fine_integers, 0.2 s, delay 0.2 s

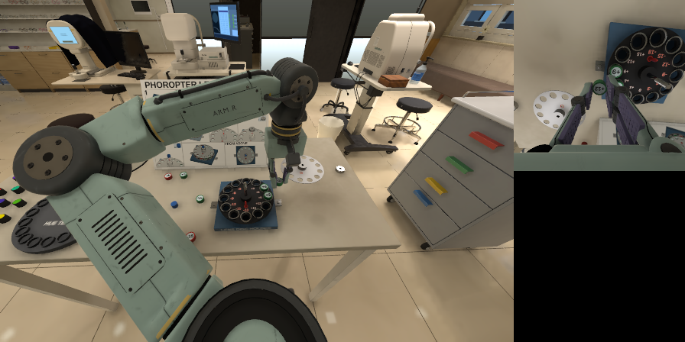R 569 -75 92, 1 0 -100, -9 100 0, 22. Base. Camera 238 -2 434, 72 -2 -69, -3 -100 0
56881,-7451,9233,-1418,31259,-30,2187,0,0,0

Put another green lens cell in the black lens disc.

51815,-3736,7517,-844,31449,-44,1226,-10,24,0
